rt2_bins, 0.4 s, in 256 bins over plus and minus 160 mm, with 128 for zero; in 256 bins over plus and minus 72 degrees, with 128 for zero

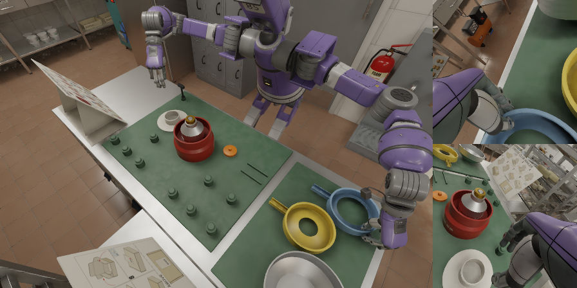R 474 -260 1084, 1 1 -100, 77 64 2, 45, tips 14 17 124, 24 77 125, 6 76 125, -10 40 66. L 453 632 899, -17 -20 -97, -62 -74 26, 4, tips 15 -34 125, 24 -53 126, 7 -53 126, -10 -40 66. Base. Camera 892 434 1585, -46 -44 -77, -66 75 -4

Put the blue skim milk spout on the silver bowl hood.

0 128 128 128 128 128 128 136 128 128 128 128 128 128 128 128 128 128 128 128 130 102 162 128 128 116 255 129 115 124 127 130 126 127 130 126 128 128 126 128 128 128
